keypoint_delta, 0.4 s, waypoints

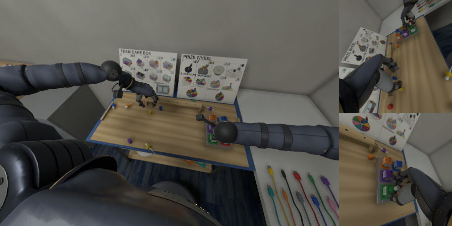R 239 527 265, 0 100 0, 63 0 78, 29, tips 15 25 124, 24 69 125, 6 69 125, -10 41 66, -21 39 59. L -109 433 384, 0 100 0, -98 0 -21, 33, tips 15 -23 124, 24 -71 125, 7 -71 125, -10 -40 66, -21 -39 60. Base. Head 23 53. Camera 625, 0 79 61, 100 0 0

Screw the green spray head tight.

R500500499542500486455501514t500500500i500500500m500500500r500500500l500500501 L500500500496501499505501501t500500500m500500500r499500500l500500500 B500500500
